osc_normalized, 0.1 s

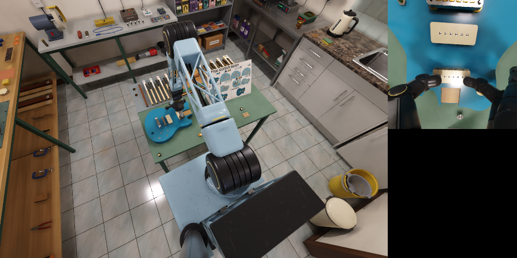R 705 -69 61, 0 1 -100, 100 -3 0, 45, tips 0 -35 158, 30 124 157, 0 33 161, -30 123 159. Camera -2 172 1111, 43 -23 -87, -48 -88 0

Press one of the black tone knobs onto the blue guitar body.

[-0.010, 0.020, 0.039, 0.000, 0.000, 0.000, 0.42, 0.000, 0.000, 0.000, 0.000, 0.000, 0.000, 0.000, -0.011, 0.001, 0.000, -0.006, 0.001]
